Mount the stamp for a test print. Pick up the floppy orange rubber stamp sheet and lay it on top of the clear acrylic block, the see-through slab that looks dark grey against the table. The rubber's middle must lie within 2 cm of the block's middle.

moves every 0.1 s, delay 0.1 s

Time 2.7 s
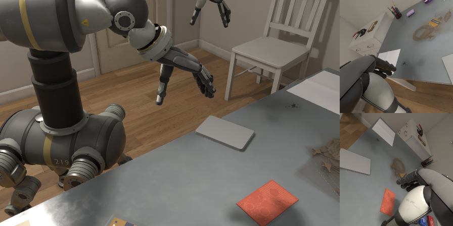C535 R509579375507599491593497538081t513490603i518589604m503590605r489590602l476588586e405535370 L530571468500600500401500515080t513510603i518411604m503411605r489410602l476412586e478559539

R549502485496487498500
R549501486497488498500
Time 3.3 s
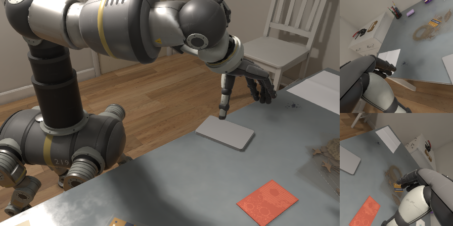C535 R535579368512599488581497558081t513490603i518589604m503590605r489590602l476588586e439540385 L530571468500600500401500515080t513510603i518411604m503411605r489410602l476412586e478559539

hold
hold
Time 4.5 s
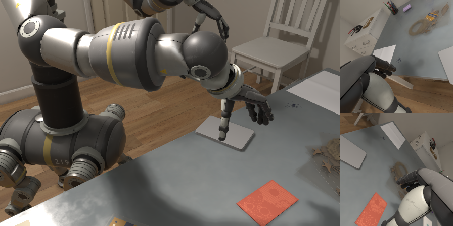C535 R535594367510599488581499558081t513490603i518589604m503590605r489590602l476588586e441555384 L530584468498600500401498515080t513510603i518411604m503411605r489410602l476412586e478577535

R500521500e499527492 L500520500e505530494
R500520499500500501500e499526492 L500520500e506530494
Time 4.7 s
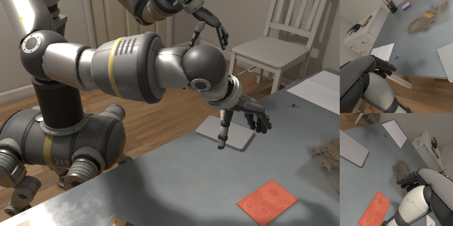C535 R536599368511599488581499558081t513490603i518589604m503590605r489590602l476588586e441562382 L530589468498600500401498515080t513510603i518411604m503411605r489410602l476412586e478584534

R500520500e500526492 L501520500500500501500e507530494
R500520500e499526492 L501520500e506531493
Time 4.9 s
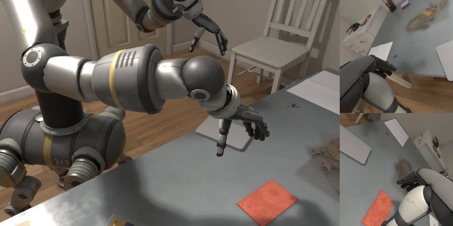C535 R535603367510599487581499558081t513490603i518589604m503590605r489590602l476588586e440568380 L530594468498600500401498515080t513510603i518411604m503411605r489410602l476412586e479591533

R500520500e498526492 L500520500e505531493
R500519500e498524492 L499519500e505531493
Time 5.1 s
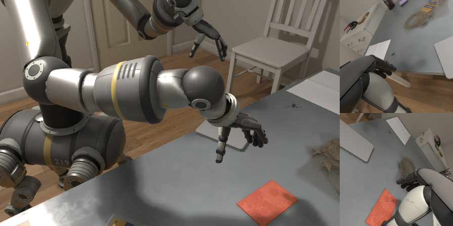C535 R536608367510599487581500558081t513490603i518589604m503590605r489590602l476588586e440574378 L530599468497600500401497515080t513510603i518411604m503411605r489410602l476412586e480598532

R500519500e498523491 L499518500e506530493
R500518500e498523491 L500518500e505530492
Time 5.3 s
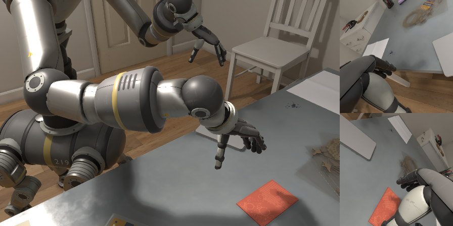C535 R535612367510599487581500558081t513490603i518589604m503590605r489590602l476588586e440579377 L530603468497600500401497515080t513510603i518411604m503411605r489410602l476412586e481605531

R500518500e498522492 L500518500501500499500e503531490
R500517500500500499500e497521492 L500517499e494534481
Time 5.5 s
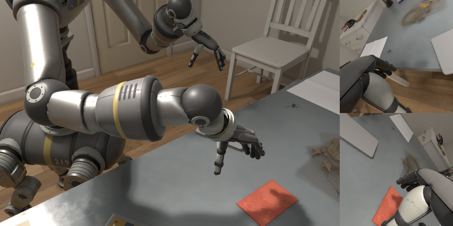C535 R535617367510599487581500558081t513490603i518589604m503590605r489590602l476588586e439584375 L530607468497600500401497515080t513510603i518411604m503411605r489410602l476412586e483612529

R500514500e497520492 L500515499500500499500e484536471
R499510500500500499500e498517491 L499511500500500499500e486532470
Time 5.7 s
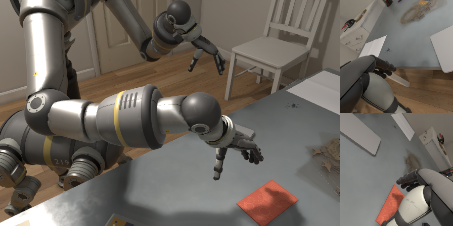C535 R536620368510599487581499558081t513490603i518589604m503590605r489590602l476588586e439589373 L530611468498600501401498515080t513510603i518411604m503411605r489410602l476412586e482619525

R500504500500500498500e498512493 L499505501500500499500e493522478
R500498500 L500500501500500499500e496509488
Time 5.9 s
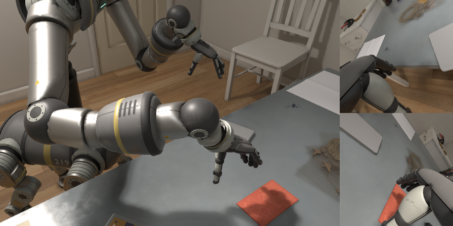C535 R535623367511599487581499558081t513490603i518589604m503590605r489590602l476588586e438593371 L530614468499600500401499515080t513510603i518411604m503411605r489410602l476412586e478626518

L499498500500500499500e497501496
R499499500 Le497499500
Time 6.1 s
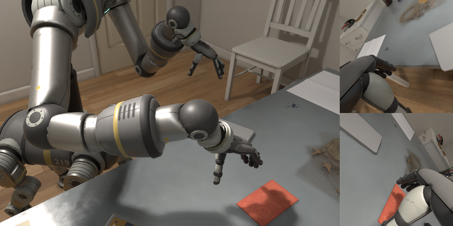C535 R536622368512598487581497558081t513490603i518589604m503590605r489590602l476588586e438594370 L530614468499600500401499515080t513510603i518411604m503411605r489410602l476412586e478628515

hold
hold
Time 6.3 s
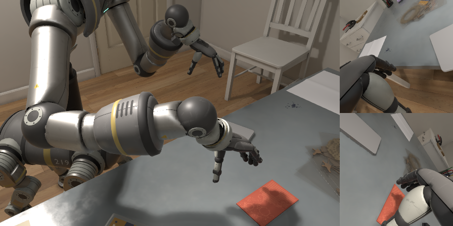C535 R535621368513598487581497558081t513490603i518589604m503590605r489590602l476588586e437593370 L529613468500600500401500516080t513510603i518411604m503411605r489410602l476412586e477628515

R508504497 L499501509
R516506495 L498500520e491506504
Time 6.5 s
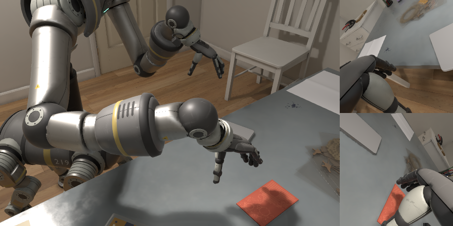C535 R535622367512598487581497558081t513490603i518589604m503590605r489590602l476588586e438593370 L530613468500600500401500516080t513510603i518411604m503411605r489410602l476412586e477628515

R525512492 L497501532e481510502
R531516489501500500500 L495501541e476511502
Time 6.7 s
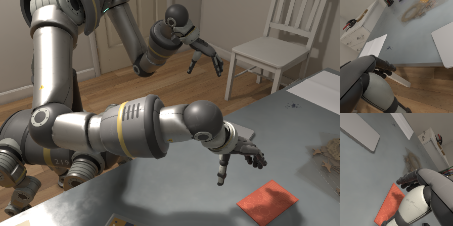C535 R538623367512598487581497558081t513490603i518589604m503590605r489590602l476588586e442595371 L529613471500600500401500515080t513510603i518411604m503411605r489410602l476412586e475629516

R533518490 L494501545e477509503
R531520492 L495501544e479507502
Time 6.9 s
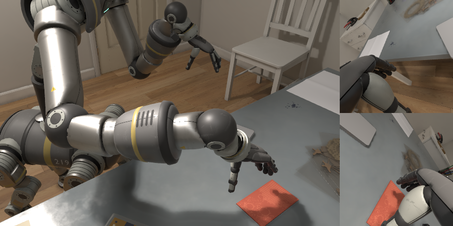C535 R545626364512599488581497558081t513490603i518589604m503590605r489590602l476588586e449596374 L528613481500600500401500516080t513510603i518411604m503411605r489410602l476412586e470632517

R522517493 L496500535e485504500
R512511496 L497500525e491502499
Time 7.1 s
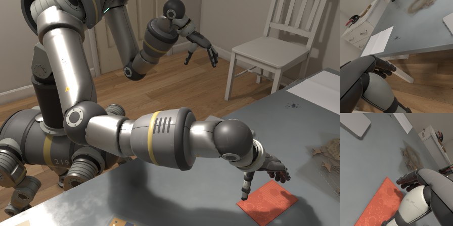C535 R552631362512599488581497558081t513490603i518589604m503590605r489590602l476588586e458597377 L527613491500600500401500516080t513510603i518411604m503411605r489410602l476412586e465633517

R505506498 L498501513e495501499
hold
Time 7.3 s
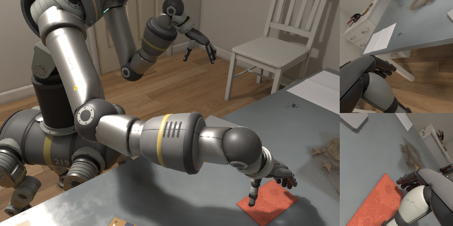C535 R555633361512599488581497558081t513490603i518589604m503590605r489590602l476588586e461596379 L527613496500600500401500516080t513510603i518411604m503411605r489410602l476412586e463634517

hold
R500500500
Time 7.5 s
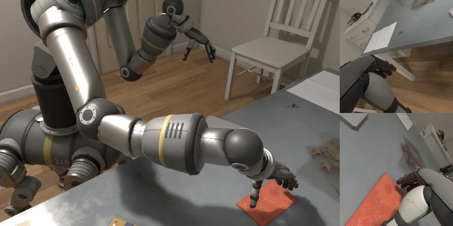C535 R556634361512599488581497558081t513490603i518589604m503590605r489590602l476588586e462596379 L527613498500600500401500516080t513510603i518411604m503411605r489410602l476412586e463634517

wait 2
R500504500500501500500
R500511500499502500500
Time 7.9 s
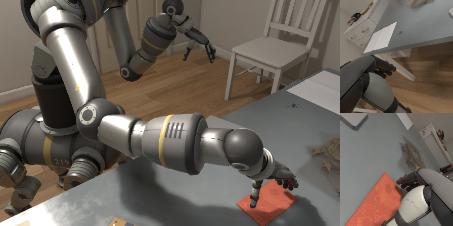C535 R556634361512599488581497558081t513490603i518589604m503590605r489590602l476588586e462597379 L527613497500600500401500516080t513510603i518411604m503411605r489410602l476412586e463634517

R500515500
R500514500
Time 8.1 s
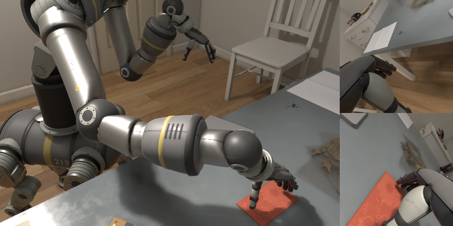C535 R556636360512598487582497557081t513490603i518589604m503590605r489590602l476588586e461597380 L527613497500600500401500516080t513510603i518411604m503411605r489410602l476412586e463634517

R500510499
R499507500
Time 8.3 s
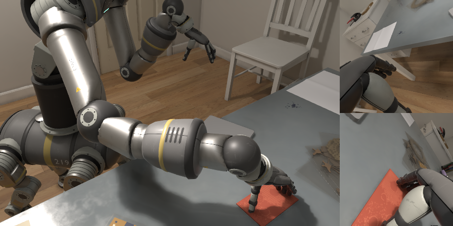C535 R556638361512598487582497557081t513490603i518589604m503590605r489590602l476588586e462598380 L527614497500600500401500516080t513510603i518411604m503411605r489410602l476412586e463634517

hold
hold
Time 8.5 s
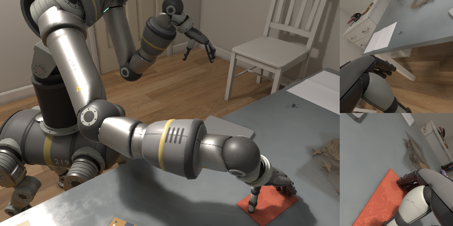C535 R556639361512598487582497557081t512489603i518589604m503590605r489590602l476588586e462598381 L527613497500600500401500516080t513510603i518411604m503411605r489410602l476412586e463634517

hold
hold
Rt502501500
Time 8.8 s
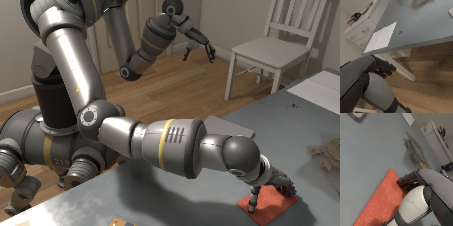C535 R556639361512598486582498557081t512489603i517589604m503590605r489590602l476588586e462598381 L527614497500600500401500516080t513510603i518411604m503411605r489410602l476412586e463634517

hold
Ri501500500
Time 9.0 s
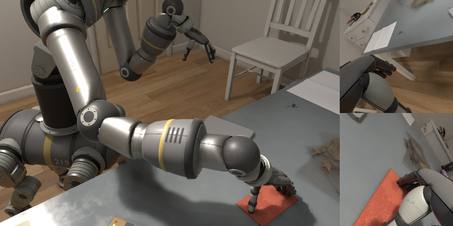C535 R556639361512598486582498557081t512489603i517589604m503590605r489590602l476588586e462598381 L527614497500600500401500516080t513510603i518411604m503411605r489410602l476412586e463634517

hold
Rt502502501
hold
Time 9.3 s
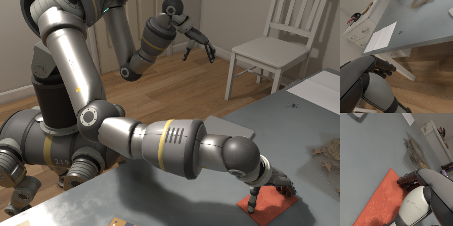C535 R556639361512598486582498557081t512489603i517590604m503590605r489590602l476588586e462598380 L527614497500600500401500516080t513510603i518411604m503411605r489410602l476412586e463634517

Rt501509502i501495501m500498500r500498500l500499501
Rt501512502i500492501m500495500r500495500l500496502
Rt501515502i500488502m500492500r500492500l500494503
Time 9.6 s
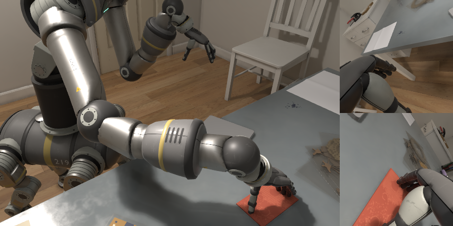C535 R556639361512598486582498557081t512489603i518589604m503588605r490588602l476587586e462598380 L527613497500600500401500516080t513510603i518411604m503411605r489410602l476412586e463634517

R500505499501500500500t501506502i500495502m500490500r500490500l500493503
Rm500489500r500490500l500495503
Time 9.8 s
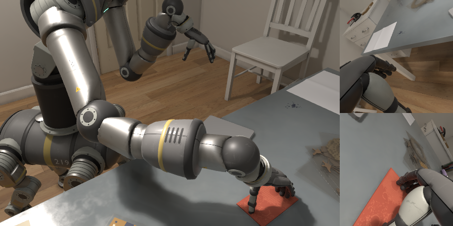C535 R556639360512598486583498556081t512492603i518587604m503583605r490583602l476583588e461598380 L526613497500600500401500516080t513510603i518411604m503411605r489410602l476412586e463634517

Rm500489500r500490500l501494503
R500506500m500489500r500490500l501493502
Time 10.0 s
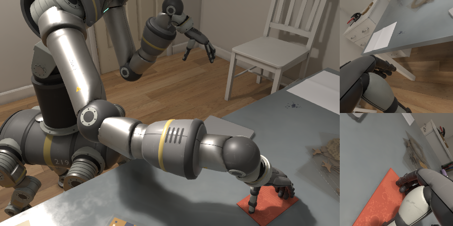C535 R556639360512598487583498556079t512491603i518586605m503578605r490578602l476580590e462598380 L527613497500600500401500516080t513510603i518411604m503411605r489410602l476412586e463634517

Rt500510502i500496501m500501500r500500499l500497501
Rt501523503i500489502m500499500r500502500
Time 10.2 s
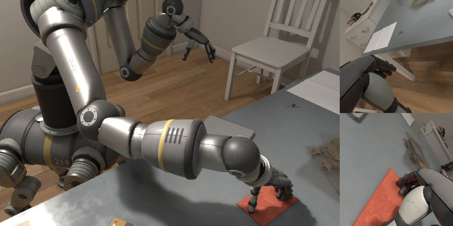C535 R556639360512598487583497556074t512491603i518586605m503569605r490570602l477574592e462598380 L526613497500600500401500516080t513510603i518411604m503411605r489410602l476412586e463634517

Rt502535501i499482502m500497499
Rt502538500i499480502m500494499l500502499
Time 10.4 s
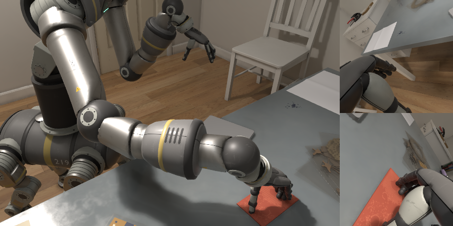C535 R556639360512598487583497556075t512491604i518586605m503572605r490573602l477573592e462598380 L526613497500600500401500516080t513510603i518411604m503411605r489410602l476412586e463634517

Rt502536499
R501506502t503533497i500484500m500497499r500499500l500501499
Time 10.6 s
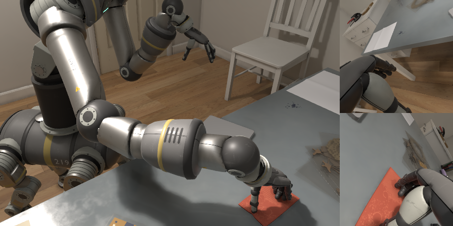C535 R555639360512598487583498556062t511499605i517580606m503567605r490573602l477573592e461598380 L526613497500600500401500516080t513510603i518411604m503411605r489410602l476412586e463634517

R501502502m500497500r500498500l499501499
R501495501t505526496i500487499m500496500r500497500l499500499
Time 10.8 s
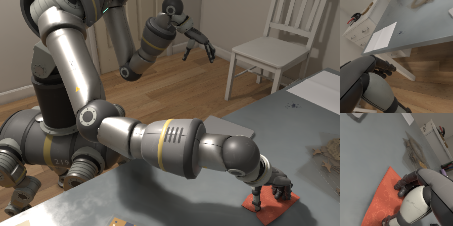C535 R556638360512598487583498556042t509514605i517573607m503565604r490573602l478571593e461598380 L526613497500600500401500516080t513510603i518411604m503411605r489410602l476412586e463634517

R500481500t504521492i500481496m500488498r500494500l499497499
R500467500t502512496m500486499r500491500l499494499 L500499500
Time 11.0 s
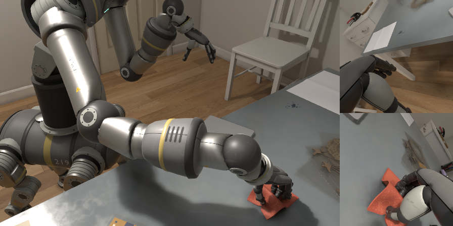C535 R556638360512598487583498556028t512526604i517568606m503564604r490572602l478570593e461598380 L527614497500600500401500516080t513510603i518411604m503411605r489410602l476412586e463634517

R500463500t500502499i500491498m500489500r500489500l500492498
R500468500t499495502i501498501r500489500l500491499
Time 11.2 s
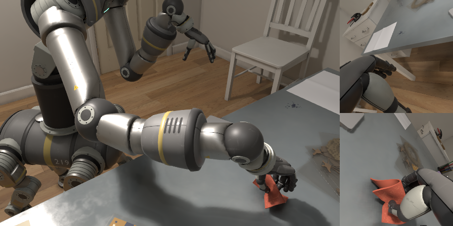C535 R556628360512598487582497556007t514535600i517556603m503553603r490565602l477565592e461596379 L527613497500600500401500516080t513510603i518411604m503411605r489410602l476412586e463634517

R500482500t499494502i501500501m500496501r500489500l500490500
R500494500t499496501m500497500r500490500l500490500
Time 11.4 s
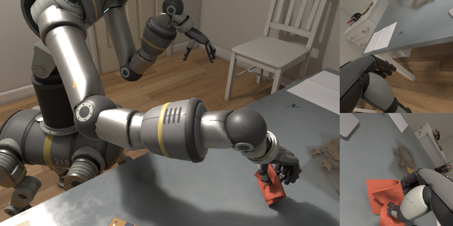C535 R556623360512598487583497556010t514531602i517555604m503552604r490559602l477561592e461593377 L527613497500600500401500516080t513510603i518411604m503411605r489410602l476412586e463634517

Rt500498501r500493500l500493500
Rt500499501i500501501r500496500l500496500
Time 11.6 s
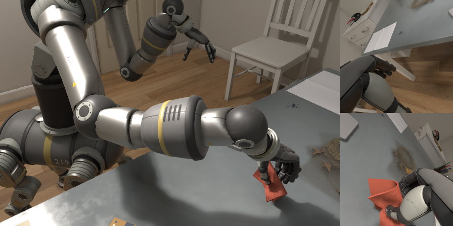C535 R556621360512598487582497556014t513526603i518555605m503551605r490553602l477554592e461593377 L527613497500600500401500516080t513510603i518411604m503411605r489410602l476412586e463634517

Rt500499501r500498500
Rm500497500r500498500l500498500
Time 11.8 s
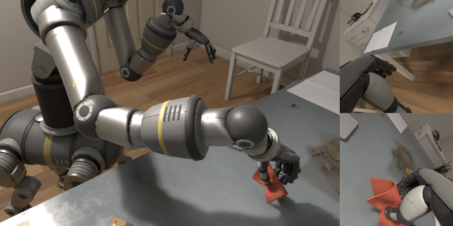C535 R556621360512598487582497556018t514523604i518556605m503551605r490549602l477551592e462593377 L527613497500600500401500516080t513510603i518411604m503411605r489410602l476412586e463634517

Ri500499500
R500502501m500496499r500498500l500498500
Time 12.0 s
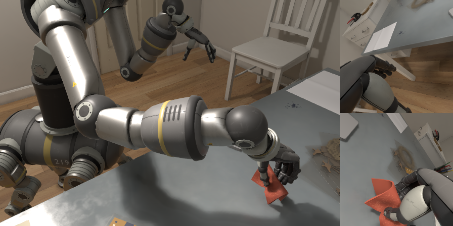C535 R556621360512598487582497556019t514522605i518557606m503551606r490548602l477550592e462593377 L527613497500600500401500516080t513510603i518411604m503411605r489410602l476412586e463634517

Rt499503499
R500501500
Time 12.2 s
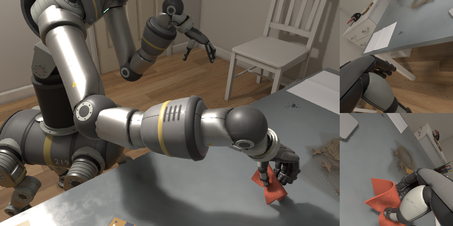C535 R556622360512598487582497556019t514522605i518556606m503550606r490547602l477548592e461593377 L527613497500600500401500516080t513510603i518411604m503411605r489410602l476412586e463634517

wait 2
R499499507500504500500
R499498515500508500500
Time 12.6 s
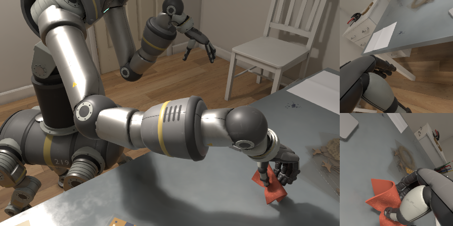C535 R556622360512598487582497556018t513522604i518556605m503550606r490546602l477548592e461593377 L527613497500600500401500516080t513510603i518411604m503411605r489410602l476412586e463634517

R498497522500513500500
R497496528500517500500
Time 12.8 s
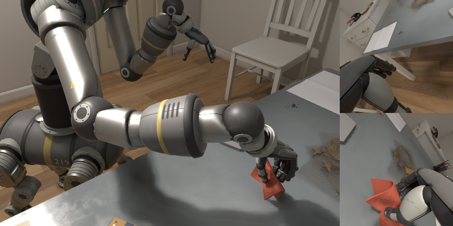C535 R556621364511598487586497552018t513522604i518556605m503550606r490546602l477548592e459594377 L527613497500600500401500516080t513510603i518411604m503411605r489410602l476412586e463634517

R497497531500518500500
R497498532500518500500
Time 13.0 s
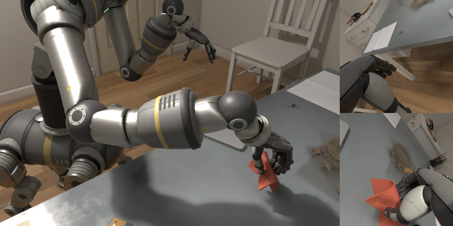C535 R555621368510598485590497543018t513522604i518556605m503550606r490546602l477548592e456596376 L527613497500600500401500516080t513510603i518411604m503411605r489410602l476412586e463634517

R497499532501518500500
R496499532501518500500
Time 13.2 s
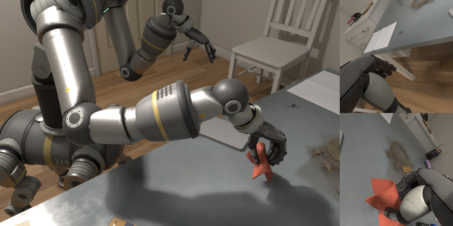C535 R554620376508598484596497527018t513522604i518556605m503549606r490546602l477548592e455598377 L527613497500600500401500516080t513510603i518411604m503411605r489410602l476412586e463634517

R496500532500519500500
R496501532500519501500
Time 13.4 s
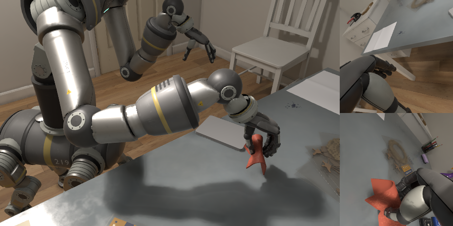C535 R554620382506598483598497517018t513522604i518556605m503549606r490546602l477548592e455600379 L527613497500600500401500516080t513510603i518411604m503411605r489410602l476412586e463634517

R496501531500518501500
R495502531500518500500
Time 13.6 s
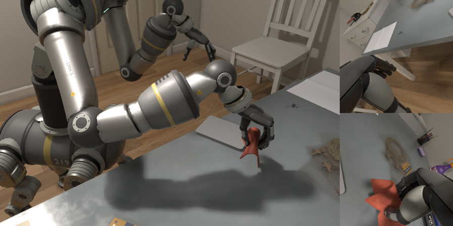C535 R553620389503598483600497503018t513522604i518556605m503549606r490546602l477548592e456603381 L527613497500600500401500516080t513510603i518411604m503411605r489410602l476412586e463634517

R494503531500518500500
R494504531500518500500
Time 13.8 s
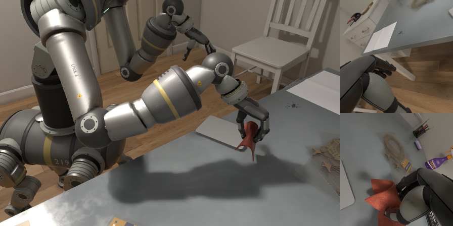C535 R552620397500598482599497486018t513522604i518556605m503549605r490546602l477548592e459606385 L527613497500600500401500516080t513510603i518411604m503411605r489410602l476412586e463634517

R494505531500518500500
R493506530500519500500
